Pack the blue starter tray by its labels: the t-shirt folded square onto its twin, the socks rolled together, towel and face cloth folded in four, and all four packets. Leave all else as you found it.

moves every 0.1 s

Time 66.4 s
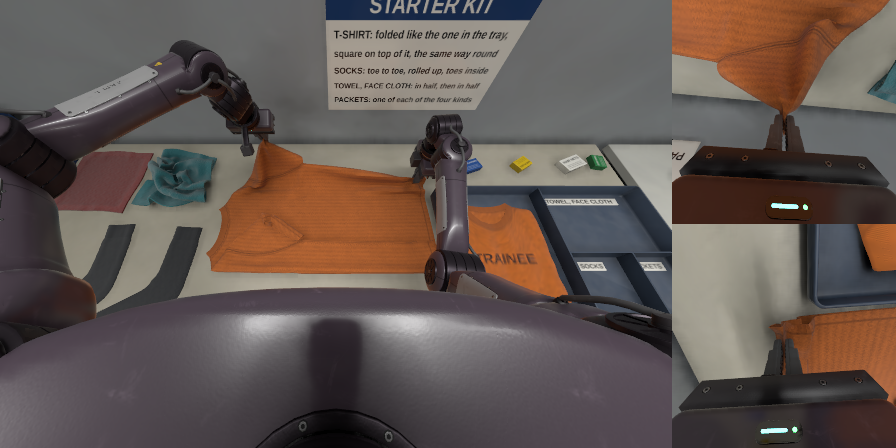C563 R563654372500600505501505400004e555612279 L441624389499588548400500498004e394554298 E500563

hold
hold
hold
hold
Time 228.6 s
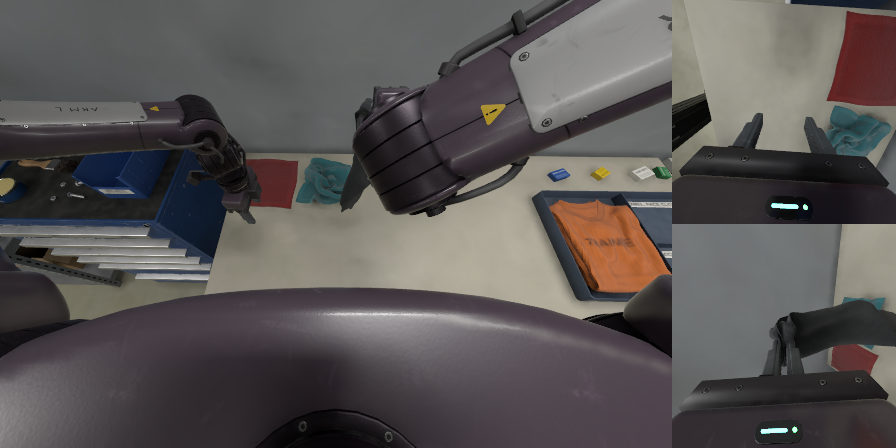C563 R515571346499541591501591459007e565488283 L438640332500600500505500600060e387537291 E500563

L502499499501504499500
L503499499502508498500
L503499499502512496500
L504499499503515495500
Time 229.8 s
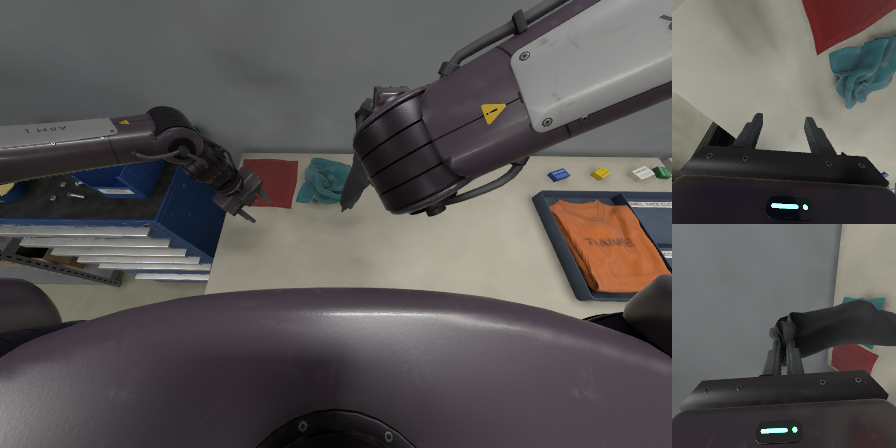C563 R515571346499541591501591459007e565488283 L442641333523597505560482578060e379541282 E500563

L506500500503516495500
L506500500503516494500
L506500500503517494500
L507500500504517494500
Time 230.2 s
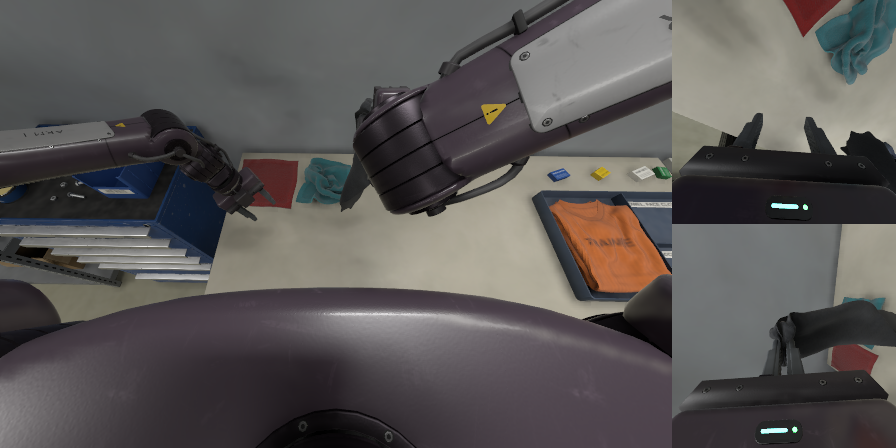C563 R515571346499541591501591459007e565488283 L444641334531595503573474563060e378542281 E500563

L507500500505515494500
L506500500507514494500
L506500500509514495500e496507495
L507500500510514495500e495508494
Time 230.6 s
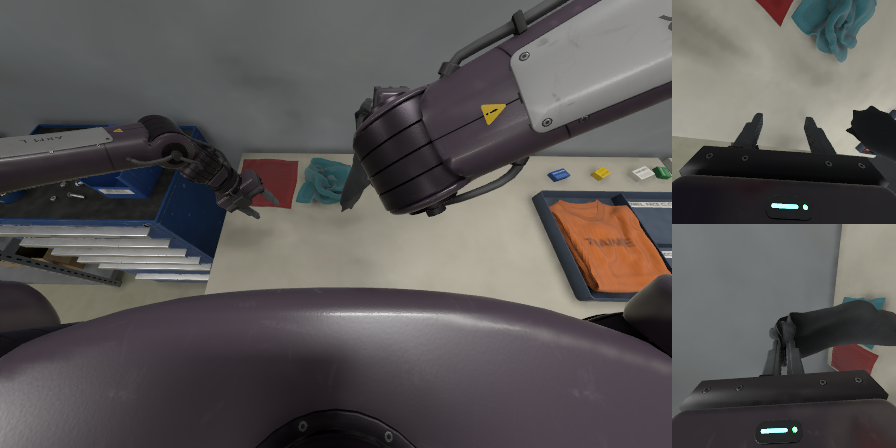C563 R515571346499541591501591459007e565488283 L447642334541591503584461538060e377544279 E500563

L508501500509514494500
L508501500509515494500
L508500502509514494500
L508500502509514494500
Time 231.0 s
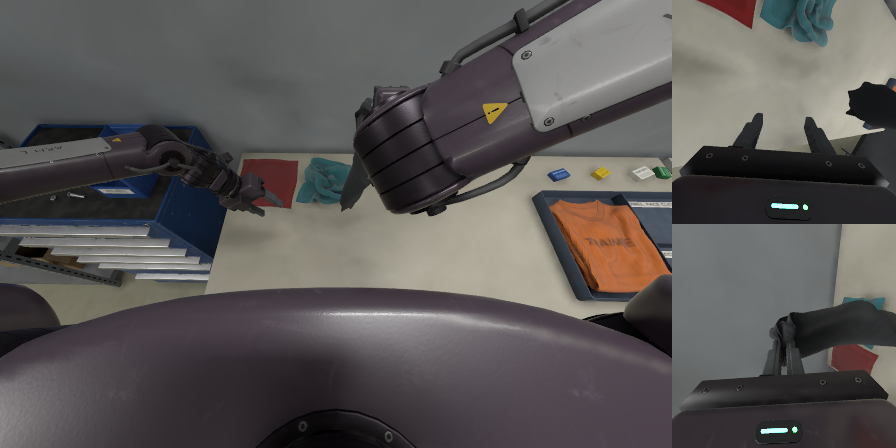C563 R515571346499541591501591459007e565488283 L450642335550586506585449513060e376545277 E500563

L508501501510514495500
L507501500509513495500
L505500500505508497500
hold
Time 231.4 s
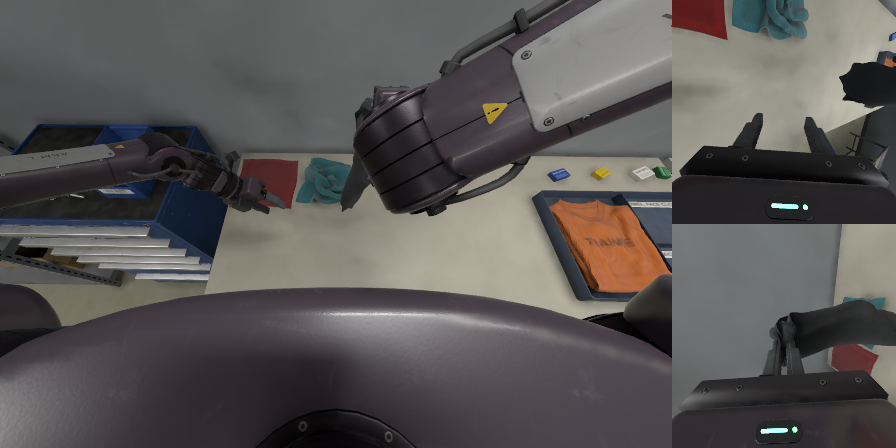C563 R515571346499541591501591459007e565488283 L452643336557582506582444492060e376547277 E500563

hold
hold
L504499500504506497500
L507500501508512495500
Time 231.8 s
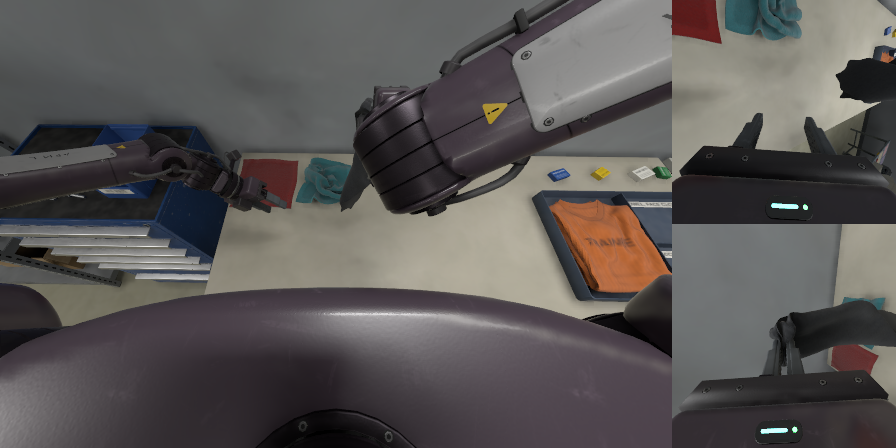C563 R515571346499541591501591459007e565488283 L453643337560580506580442484060e376547277 E500563

L508501501509514494500
L509501501509514494500e503509505
L509501501510514494500e503507506
L509501500510514494500e505504507
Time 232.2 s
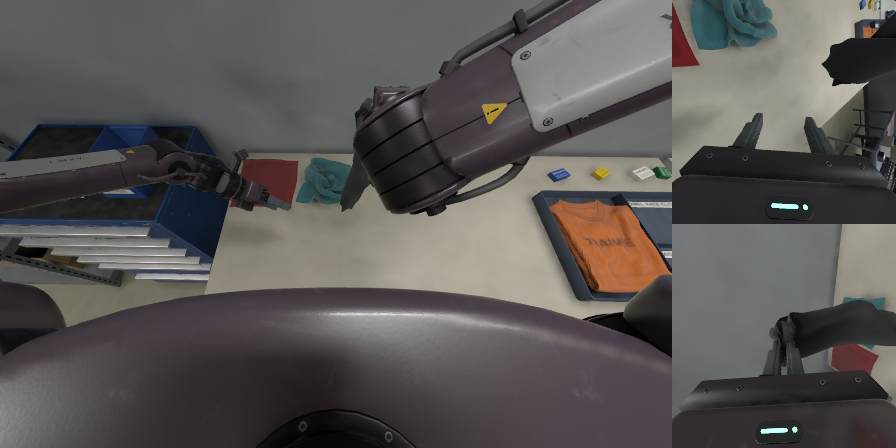C563 R515571346499541591501591459007e565488283 L457644338568574503568439459060e377549279 E500563

L508500501510513495500e505504506
L508500501511511495500e503505504
L509501500513510494500e502504502
L509500500514510494500e501506503
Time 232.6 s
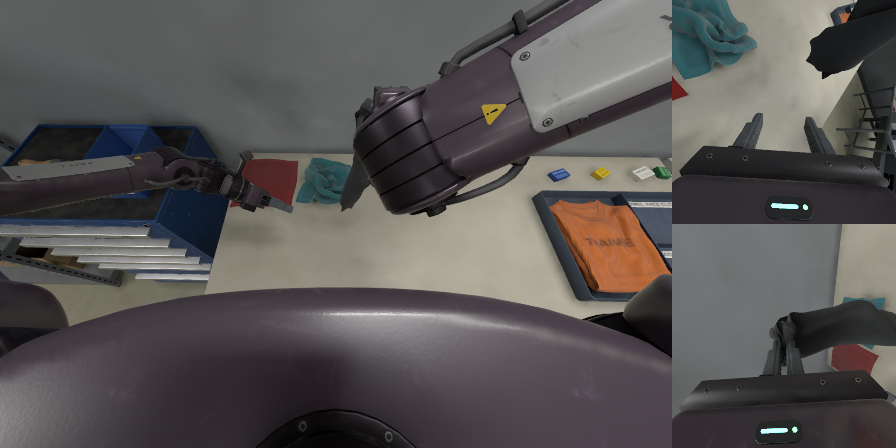C563 R515571346499541591501591459007e565488283 L460644338574567503554444438060e378551280 E500563

L509500501514509494500e502505502
L509500501514509494500e502507502
L509501501514509495500e503506504
L509501501514509495500
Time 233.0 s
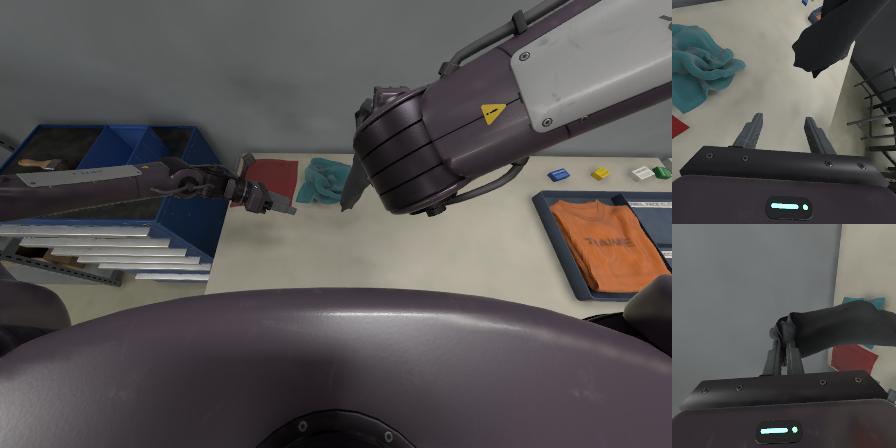C563 R515571346499541591501591459007e565487283 L464645340580560506540455420060e378553281 E500563

L509500501514510494500
L509501501514510494500
L509501501514509494500
L510500501514509494500
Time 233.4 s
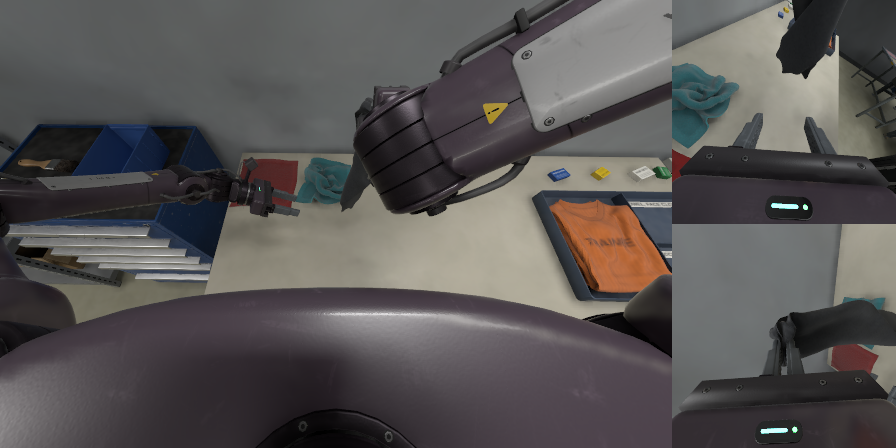C563 R515571346499541591501591459007e565488283 L467645340586551506523471407060e380556283 E500563

L510500501514509494500
L510500501514509495500
L510501501514509495500
L509501501514509494500
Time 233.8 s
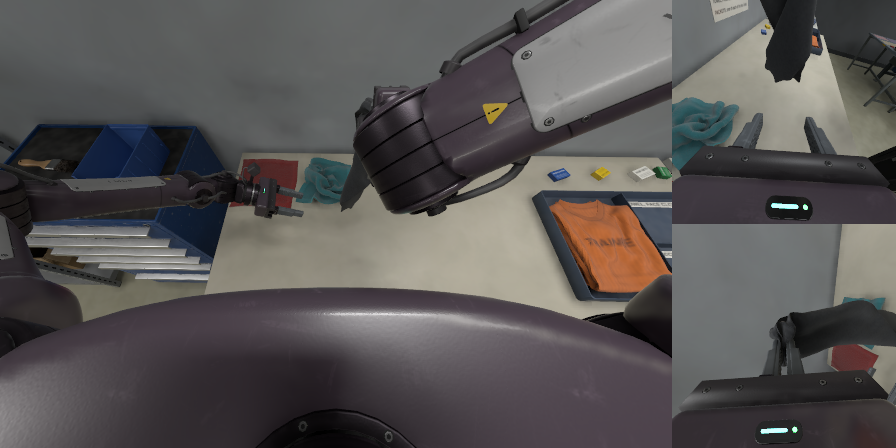C563 R515571346499541591501591459007e565488283 L471646341590543503508490401060e383559286 E500563

L508500500511508495500
L506499500508505497500
hold
L502500498501501500500
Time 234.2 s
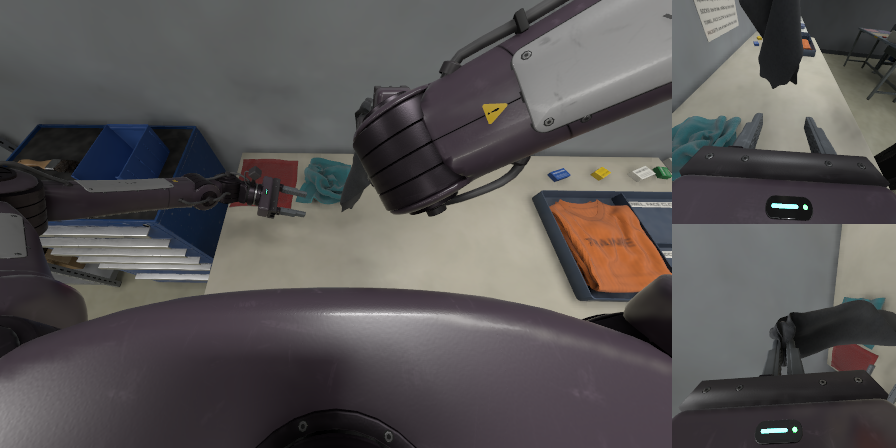C563 R515571346499541591501591459007e565488283 L473646342592539501501500400060e385562287 E500563

hold
L501499499500500500500
hold
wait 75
L501490499500500499500
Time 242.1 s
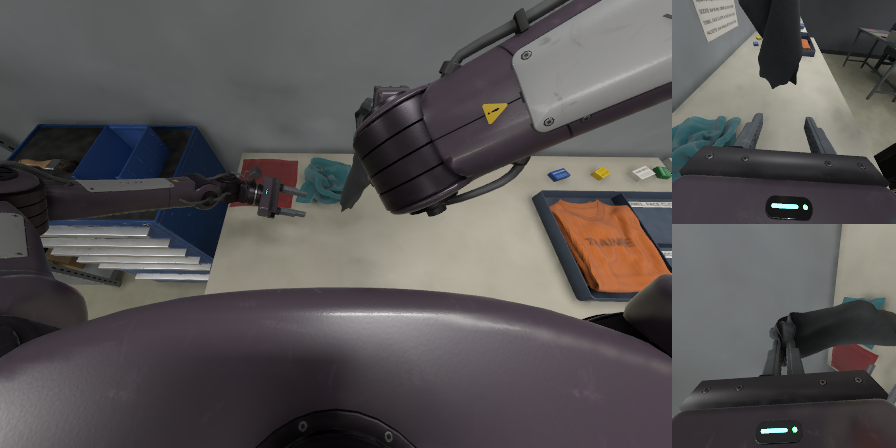C563 R515571346499541591501591459007e565488283 L473646342592539501501500400060e385562288 E500563

L502479500500500497509
L503468500500500495500
L503460500500500494515
L503456501500500494500
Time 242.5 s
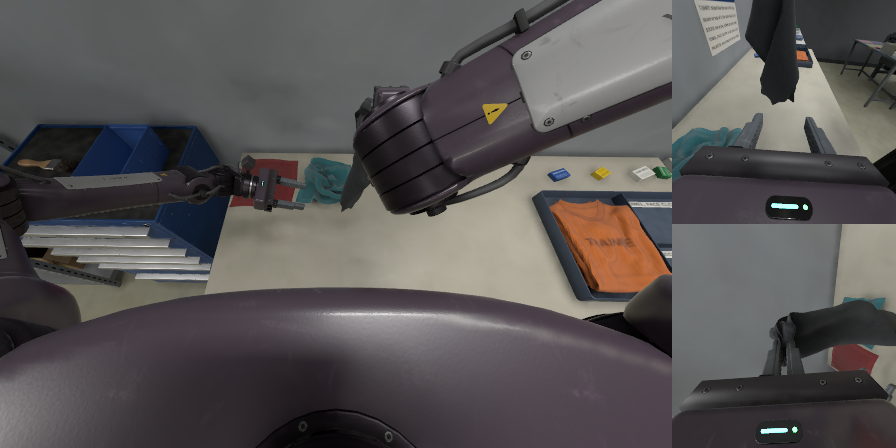C563 R515571346499541591501591459007e565488283 L474636342594534501501500400060e381558284 E500563

L503456501500500493521
L504456501500500493500
L504456501501500493506
L503456501501500494500
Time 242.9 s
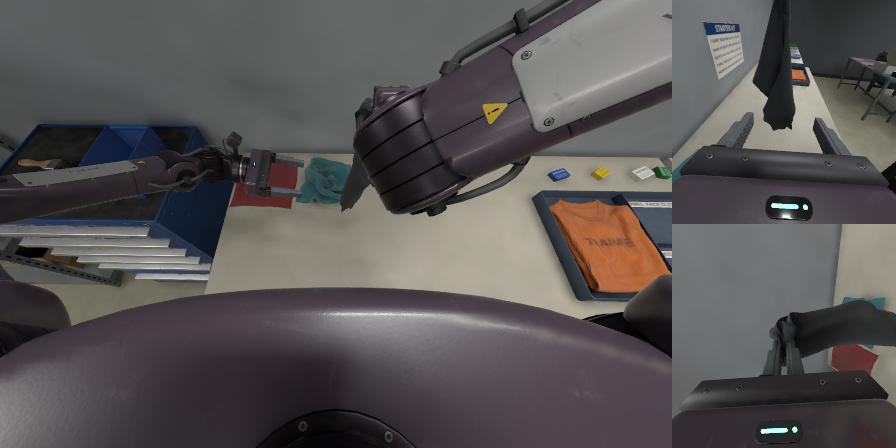C563 R515571346499541591501591459007e565488283 L475615343597523501501500400087e377554279 E500563

L503458501500500494503e496493494
L503465501500501495500e499495498
L503475500500501496500e499497499
L502487499
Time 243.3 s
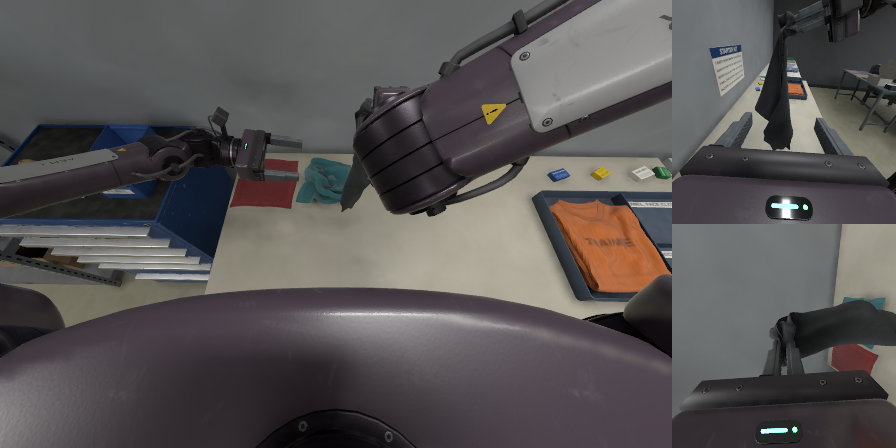C563 R515571346499541591501591459007e565488283 L475600344599515501501500400090e375552276 E500563

L501496499
L501499499
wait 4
L502500498
hold
hold
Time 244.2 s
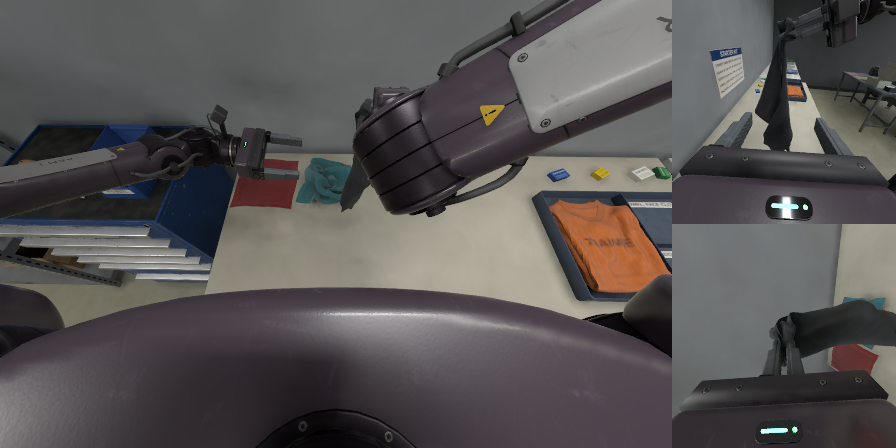C563 R515572346499541591501591459007e565488283 L476599344599515501501500400090e375552276 E500563

hold
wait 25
L508499501
L516499503
L525499505
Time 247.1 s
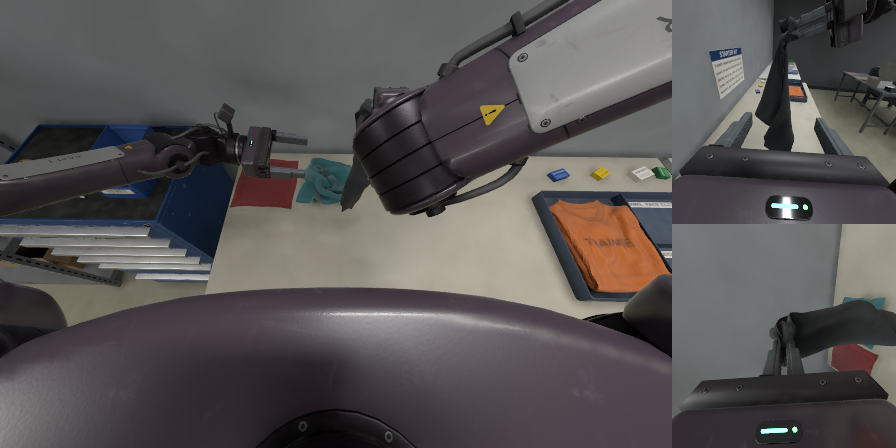C563 R515572346499541591501591459007e565488283 L480599346599515501501500400090e377552278 E500563

L531499507
L534499507
L535499506
L534499503
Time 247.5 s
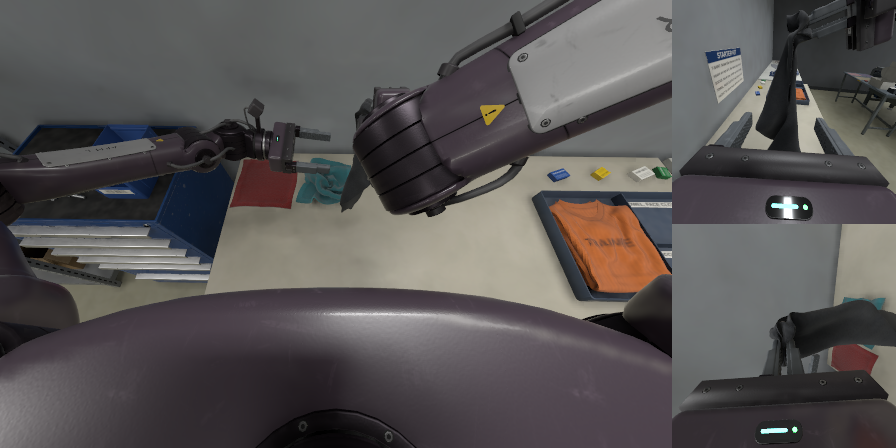C563 R515572346499541591501591459007e565488283 L494599349599515500500500400090e382554286 E500563

L533499501
L534499500
L534501499e519505518
L534502498e519504517
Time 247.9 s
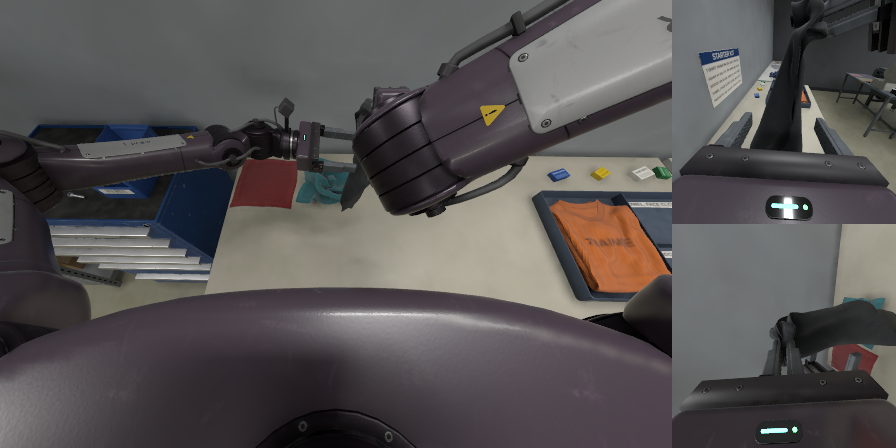C563 R515571346499541591501591459007e565487283 L509599350599515501500500400090e390556294 E500563

L533502499e520506516
L527501499e519505514
L519501499
L509500499
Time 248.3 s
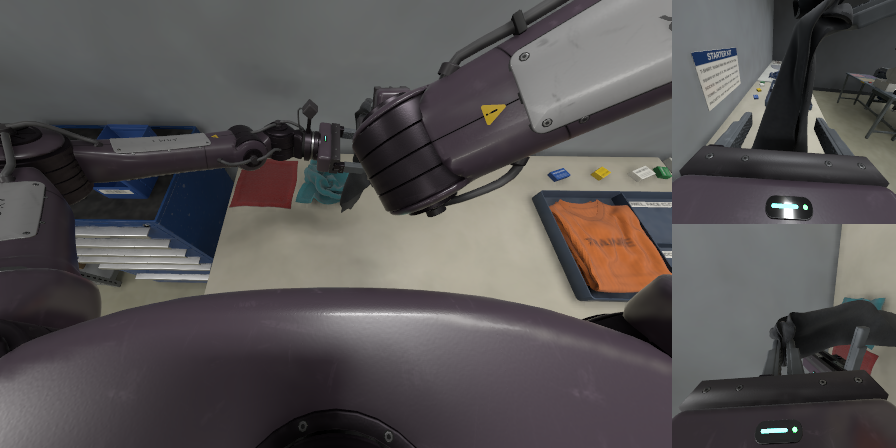C563 R515571346499541591501591459007e565488283 L519600350599515501501500400090e396558299 E500563

L503499498
hold
hold
hold
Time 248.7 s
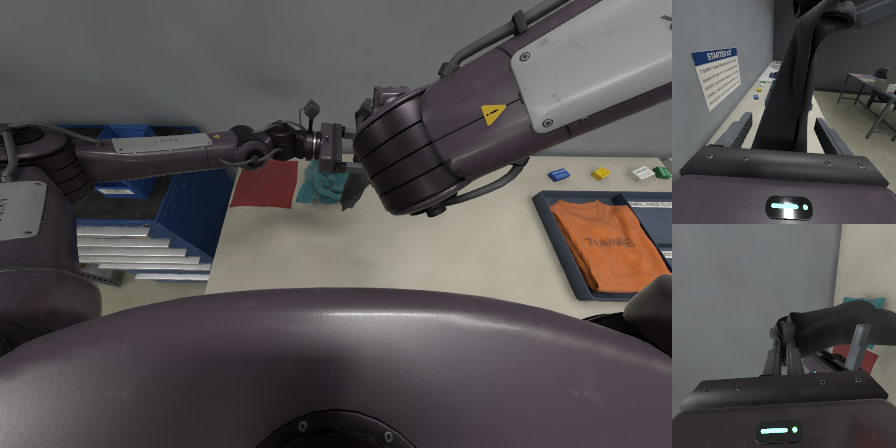C563 R515571346499541591501591459007e565488283 L519600350599515501501500400090e397558300 E500563

hold
L500500499
hold
L499499499
hold
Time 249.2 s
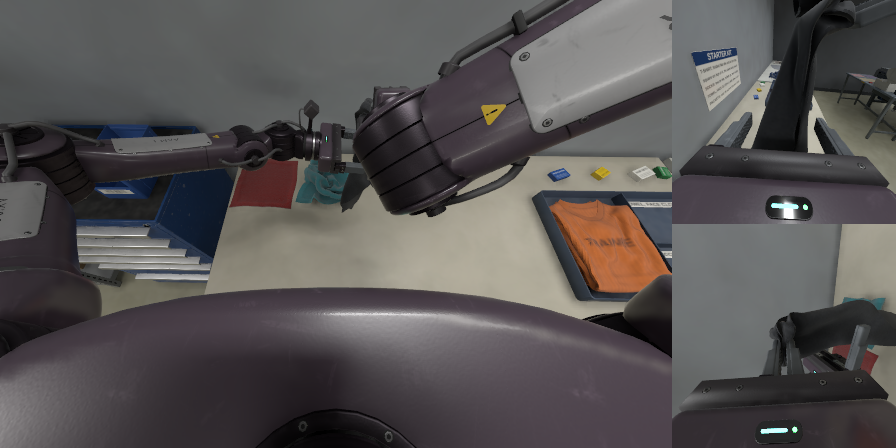C563 R515571346499541591501591459007e565488283 L519600350599515501501500400090e397558300 E500563

hold
hold
hold
L501500497500500500488
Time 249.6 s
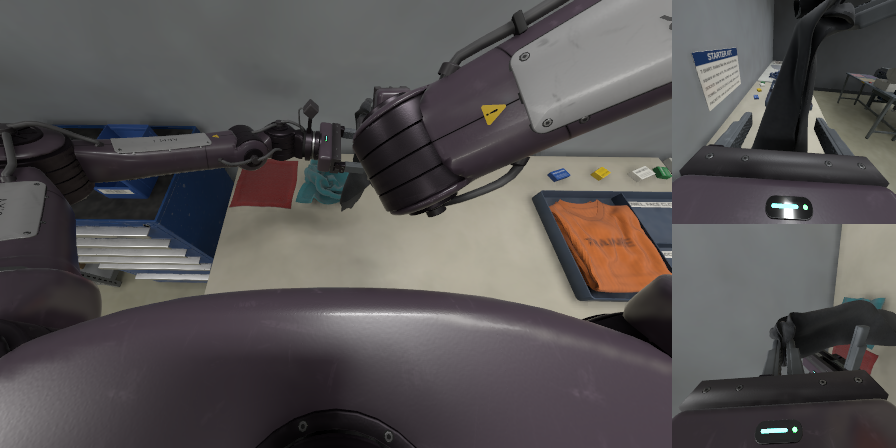C563 R515571346499541591501591459007e565488283 L519600350599515501501500400090e397558300 E500563

L501500495500500500465
L501501494
L500502493500500501460
L500503493500500501460
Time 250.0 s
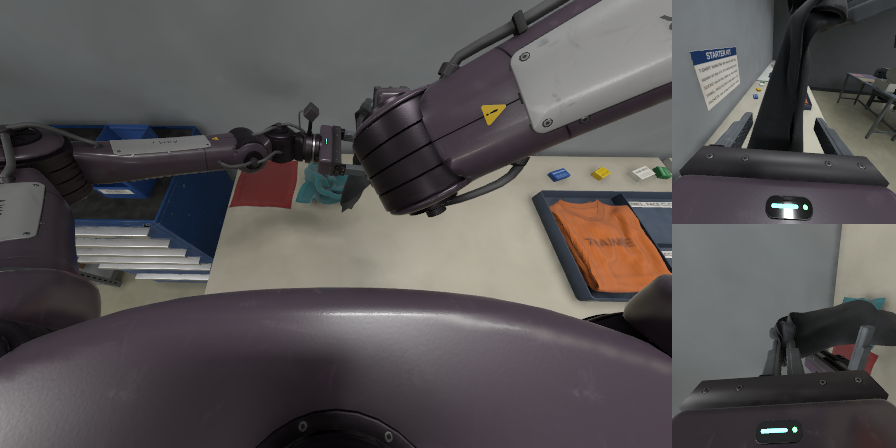C563 R515571346499541591501591459007e565488283 L519601348599515501501500400082e396558299 E500563

L501503494500500501460
L501505496500500502460
L501507497500500502463
L501512498500500503500
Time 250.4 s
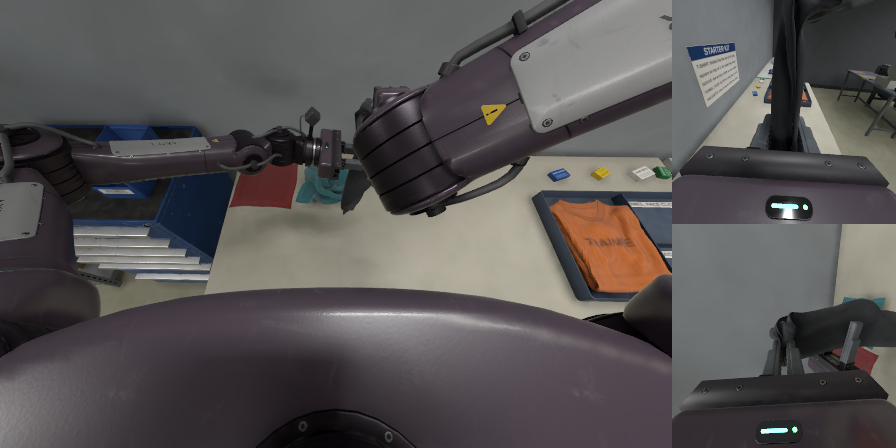C563 R515571346499541591501591459007e565488283 L519603347598518501501500400024e396558299 E500563

L500518498500500505500
L500523499500500506500
L501525499500500506500
L501526498500500505500
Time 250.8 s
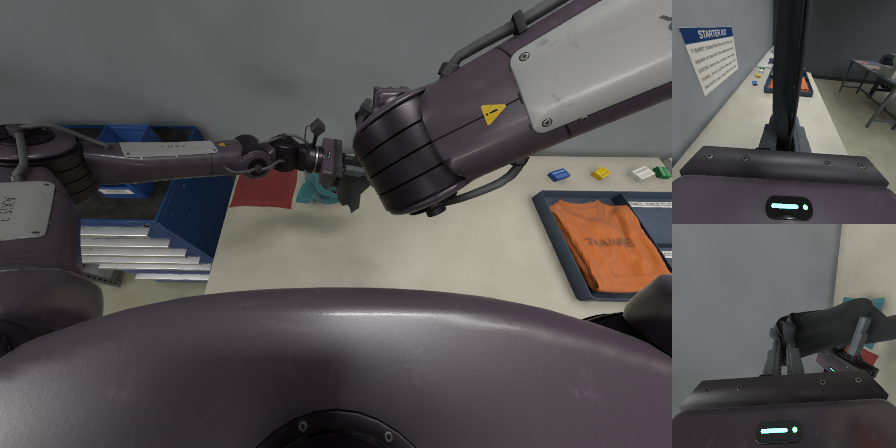C563 R515571346499541591501591459007e565488283 L519613347597525501501500400016e398559301 E500563

L500525499501500505500
L499524498500500507500
L497523498500500507500
L495522499500500507500
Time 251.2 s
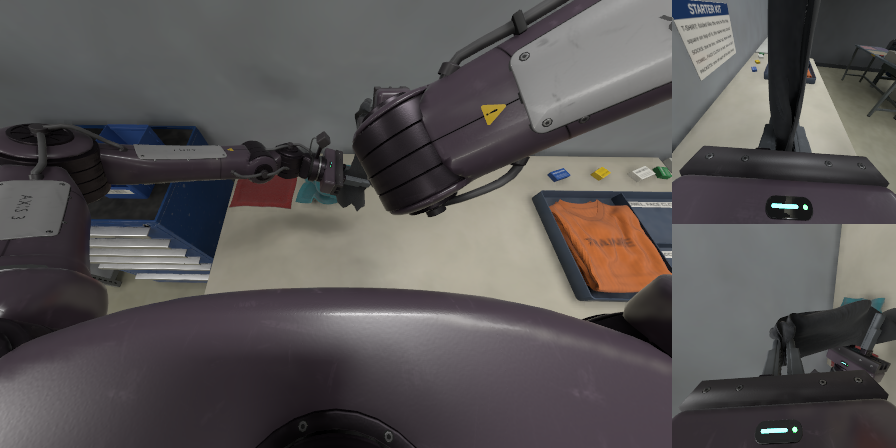C563 R515571346499541591501591459007e565488283 L518624347594534501501500400016e401560302 E500563

L493522499500499508500
L491521499500499508500
L490520498500500507500
L491516498500500506500
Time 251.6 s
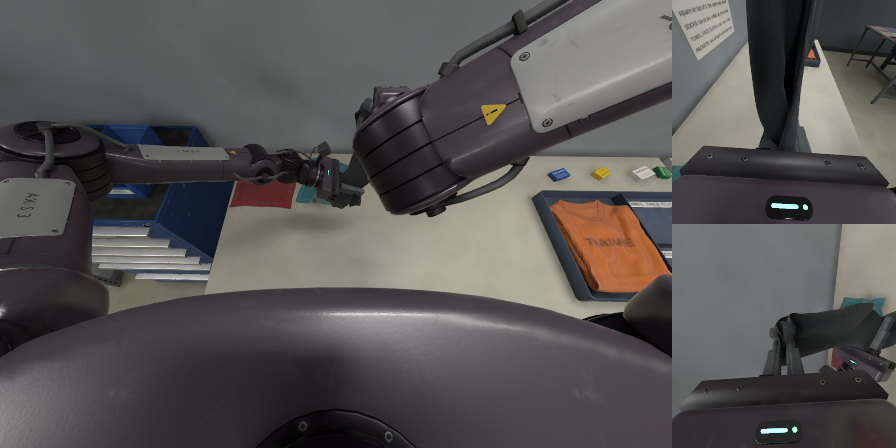C563 R515571346499541591501591459007e565488283 L514633346590544501501500400016e402560303 E500563

L494511499500500504500
L497505499
hold
hold
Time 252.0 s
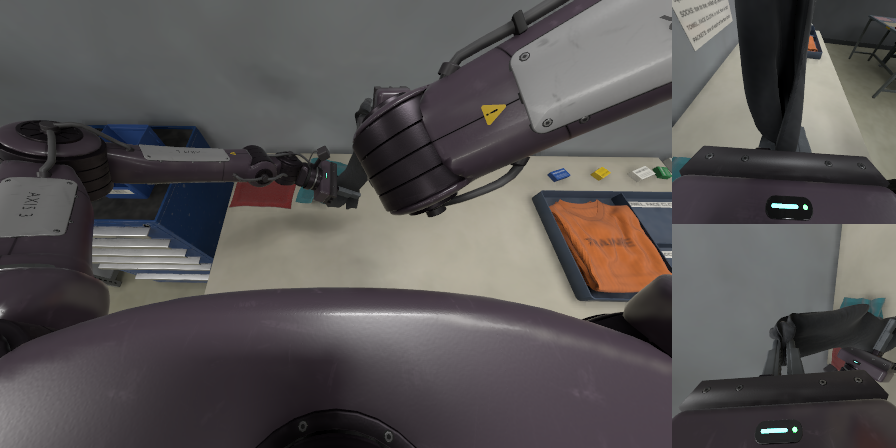C563 R515571346499541591501591459007e565488283 L513636346588547501501500400016e402559303 E500563

hold
hold
hold
hold
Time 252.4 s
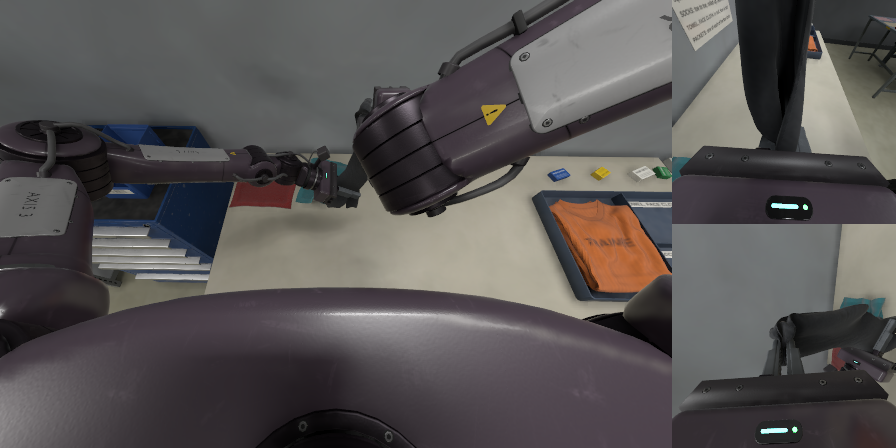C563 R515571346499541591501591459007e565488283 L513636346588547501501500400016e402559303 E500563

hold
hold
hold
hold
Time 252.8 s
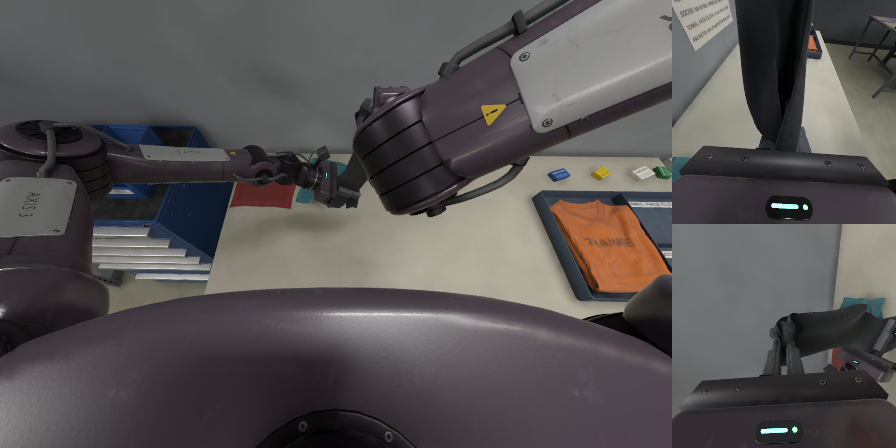C563 R515571346499541591501591459007e565488283 L513636346588547501501500400016e402559303 E500563

hold
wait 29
L502501499501500498507
L504503499501500496510
L507505499500500496500
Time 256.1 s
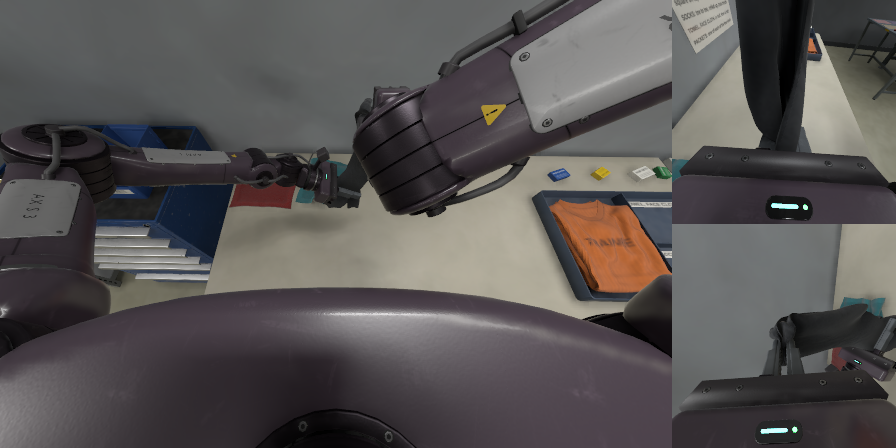C563 R515571346499541591501591459007e565488283 L513637347589545501501500400016e403561303 E500563

L510505498500500495500
L511504498500500495500
L512503499500500496500
L513502500500500496500
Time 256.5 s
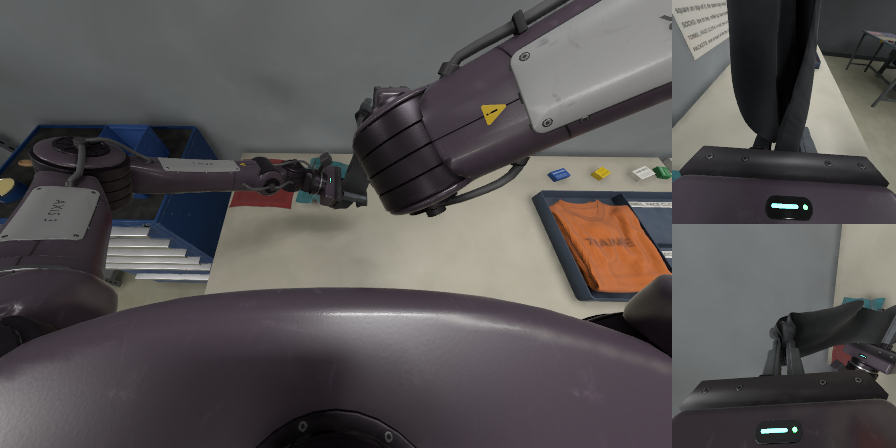C563 R515571346499541591501591459007e565488283 L518639347592539501501500400026e406567303 E500563

L513502498500500496500
L511501499500500497500
L508500498500500498500
L504499499
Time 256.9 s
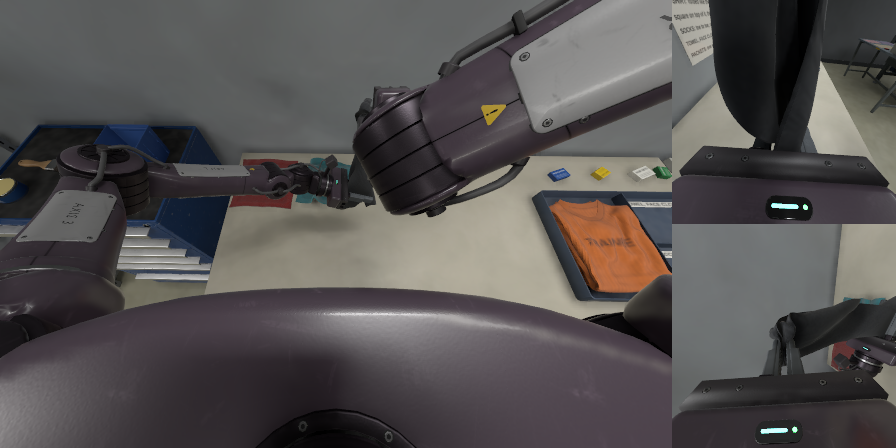C563 R515571346499541591501591459007e565488283 L522640347594534501501500400026e409570304 E500563

hold
hold
hold
hold
